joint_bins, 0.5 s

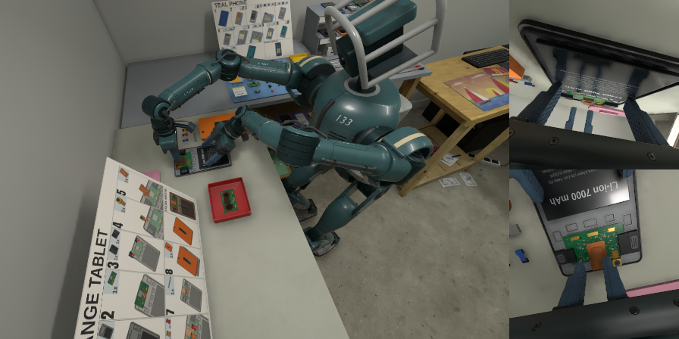R joints 105 22 -109 55 -70 88 -140, 600 -192 887, -1 0 -100, 17 99 0, 24. L joints 111 -15 -113 85 -118 68 -76, 497 -167 873, 74 -12 -66, 15 99 0, 86. Torso joints 253. Base. Camera 563 432 1516, -24 -56 -79, -91 41 -1

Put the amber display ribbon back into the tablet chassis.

135 172 123 147 133 147 115 55 128 128 128 128 128 128 128 200 128 128 128 128
